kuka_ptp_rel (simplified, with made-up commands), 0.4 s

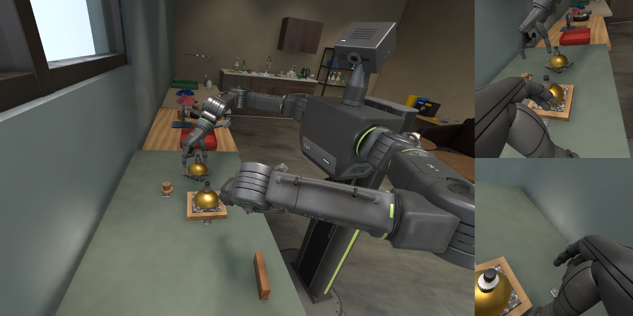R joints 88 45 -86 107 69 -57 50, 553 -79 146, -4 21 -98, 93 36 4, 45, tips 13 0 105, 13 78 106, 6 37 62, -8 34 55, -18 33 50. L joints 101 57 -105 98 138 -61 -26, 459 156 157, -44 -23 -87, -46 89 0, 66, tips 13 0 104, 20 -79 105, 5 -79 106, -8 -34 55, -18 -33 50. Torso joints 726. Base. Camera 645 559 512, -32 -83 -46, -95 30 11

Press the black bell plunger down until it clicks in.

R: PTP_REL {A1 -3.69, A2 9.70, A3 4.03, A4 -5.38, A5 13.70, A6 5.89, A7 -6.26}
R: GRIP(46.2)
L: PTP_REL {A1 0.26, A2 0.08, A3 0.06, A4 0.17, A5 0.01, A6 -0.12, A7 0.25}
L: GRIP(66.2)
SET_torso({t1 -1.9})
